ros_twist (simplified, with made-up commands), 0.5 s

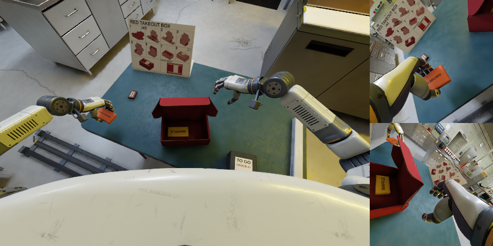R 514 -171 972, 16 20 -97, 59 76 26, 62, tips 15 8 125, 21 85 126, 4 85 125, -13 86 122, -27 88 109. L 486 400 864, 0 1 -100, -86 52 1, 54, tips 16 -12 124, 21 -81 125, 4 -81 125, -13 -80 122, -27 -77 109. Base. Head 0 62. Camera 114 0 1473, 47 0 -88, 0 -100 0

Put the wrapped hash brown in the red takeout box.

right_twist: {linear: {x: 0.000, y: 0.000, z: 0.000}, angular: {x: 0.00, y: 0.00, z: 0.00}}
right_gripper: {position: 0.062}
right_thumb: {thumb_x: 0.000, thumb_y: 0.000, thumb_z: 0.000}
right_index: {index_x: 0.000, index_y: 0.000, index_z: 0.000}
right_middle: {middle_x: 0.000, middle_y: 0.000, middle_z: 0.000}
right_ring: {ring_x: 0.000, ring_y: 0.000, ring_z: 0.000}
right_little: {little_x: 0.000, little_y: 0.000, little_z: 0.000}
left_twist: {linear: {x: -0.114, y: -0.214, z: 0.005}, angular: {x: -0.01, y: -0.01, z: 0.36}}
left_gripper: {position: 0.039}
left_thumb: {thumb_x: 0.000, thumb_y: 0.000, thumb_z: 0.000}
left_index: {index_x: 0.000, index_y: 0.000, index_z: 0.000}
left_middle: {middle_x: 0.000, middle_y: 0.000, middle_z: 0.000}
left_ring: {ring_x: 0.000, ring_y: 0.000, ring_z: 0.000}
left_little: {little_x: 0.000, little_y: 0.000, little_z: 0.000}
cmd_vel: {linear: {x: 0.000, y: 0.000}, angular: {z: 0.000}}
head: {pan: 0.00, tilt: 0.00}
